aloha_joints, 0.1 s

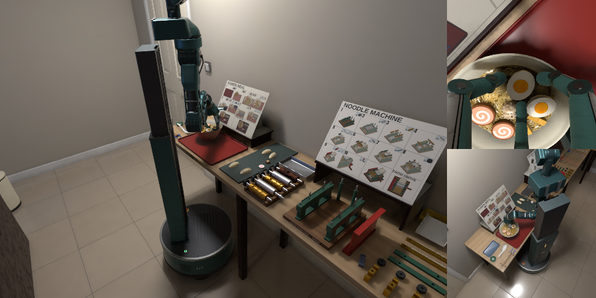R joints -77 -15 127 -23 -77 -158, 194 233 100, 10 -7 -99, -64 -77 -1, 53, tips 0 -35 152, 30 17 152, -31 18 152. Torso joints 787. Base. Camera 97 -1342 836, 8 86 -50, 99 -12 -5
[-1.345, -0.269, 2.220, -0.399, -1.346, -2.751, 0.36, 0.000, -0.035, 0.152, 0.030, 0.017, 0.152, -0.031, 0.018, 0.152, 0.787, 0.000, 0.000, 0.000]

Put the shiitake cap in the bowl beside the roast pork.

[-1.306, -0.249, 2.323, -0.391, -1.459, -2.791, 0.34, 0.000, -0.033, 0.152, 0.028, 0.016, 0.152, -0.028, 0.016, 0.152, 0.788, 0.000, 0.000, 0.000]
